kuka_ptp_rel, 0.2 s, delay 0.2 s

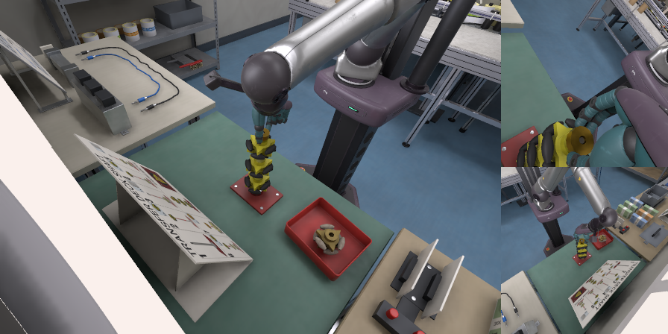R joints -37 48 -41 71 7 101 142, 520 61 247, 0 -1 -100, -80 -59 0, 30, tips 16 23 124, 24 68 125, 6 68 126, -10 43 56, -22 42 51. Torso joints 696. Camera 852 410 655, -44 -51 -74, -79 61 4

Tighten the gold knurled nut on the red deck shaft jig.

PTP_REL {A1 -3.90, A2 -6.26, A3 2.35, A4 9.12, A5 -10.81, A6 -13.45, A7 -12.89}
GRIP(47.3)
SET_thumb({thumb_x -0.6, thumb_y -1.6, thumb_z 0.0})
SET_index({index_x 0.0, index_y 2.8, index_z 0.0})
SET_middle({middle_x 0.0, middle_y 2.2, middle_z -0.1})
SET_ring({ring_x 0.1, ring_y -0.9, ring_z 3.4})
SET_little({little_x -0.1, little_y -1.3, little_z 2.8})
